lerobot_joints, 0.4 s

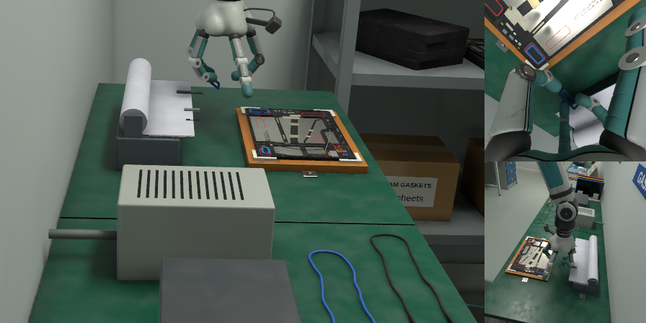R joints -11 60 91 0 28 3, 604 102 83, 0 0 -100, 99 14 0, 33, tips 0 -23 130, 112 -36 130, 16 18 130, -17 21 132, -110 -36 130. Torso joints 866. Base. Camera 503 1506 488, 4 -93 -37, -100 -6 6
{"j1.pos": -10.6, "j2.pos": 60.4, "j3.pos": 91.2, "j4.pos": -0.2, "j5.pos": 28.5, "j6.pos": 2.8, "grip.pos": 21, "thumb_x.pos": 0.0, "thumb_y.pos": -23.2, "thumb_z.pos": 130.3, "index_x.pos": 112.0, "index_y.pos": -36.2, "index_z.pos": 129.5, "middle_x.pos": 15.7, "middle_y.pos": 18.3, "middle_z.pos": 130.5, "ring_x.pos": -17.0, "ring_y.pos": 20.8, "ring_z.pos": 131.6, "little_x.pos": -110.0, "little_y.pos": -35.9, "little_z.pos": 130.5, "t1.pos": 866.1, "forward.pos": 0.0, "left.pos": 0.0, "turn_left.pos": 0.0}

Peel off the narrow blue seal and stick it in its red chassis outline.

{"j1.pos": -10.5, "j2.pos": 64.1, "j3.pos": 83.0, "j4.pos": -0.1, "j5.pos": 32.6, "j6.pos": 2.0, "grip.pos": 21, "thumb_x.pos": 0.0, "thumb_y.pos": -24.2, "thumb_z.pos": 131.3, "index_x.pos": 111.3, "index_y.pos": -35.9, "index_z.pos": 130.0, "middle_x.pos": 15.7, "middle_y.pos": 19.3, "middle_z.pos": 131.5, "ring_x.pos": -16.9, "ring_y.pos": 20.5, "ring_z.pos": 131.4, "little_x.pos": -110.3, "little_y.pos": -36.5, "little_z.pos": 130.2, "t1.pos": 866.1, "forward.pos": 0.0, "left.pos": 0.0, "turn_left.pos": 0.0}
